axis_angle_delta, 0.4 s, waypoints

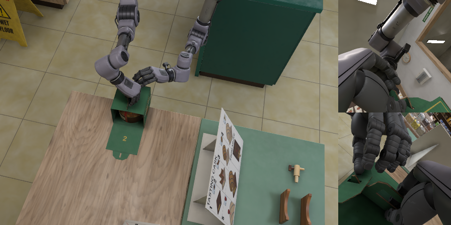R 664 39 152, 15 2 -99, -16 99 0, 0, tips 15 31 123, 20 43 123, 5 43 124, -10 44 120, -28 48 110. L 582 32 179, 66 -68 -31, -22 22 -95, 28, tips 15 -26 124, 22 -69 126, 5 -69 125, -13 -69 122, -33 -70 109. Base. Camera 1381 408 1488, -47 -13 -87, -35 94 5

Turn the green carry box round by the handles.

right position: -0.1 0.0 0.0; rotation: 0.32 0.64 -0.70 0.1; thumb: 0.4 3.0 -1.3; index: -0.1 -1.8 -1.1; middle: 0.0 -0.8 -0.5; ring: 0.0 -0.2 -0.1; little: 0.0 0.0 0.0
left position: -0.5 0.2 -0.1; rotation: 0.37 -0.83 0.41 0.2; gripper: 3.5; thumb: -0.3 0.6 0.1; index: 0.0 0.0 0.0; middle: 0.0 0.0 0.0; ring: 0.0 0.0 0.0; little: 0.0 0.0 0.0
base: 0.0 0.0 0.0
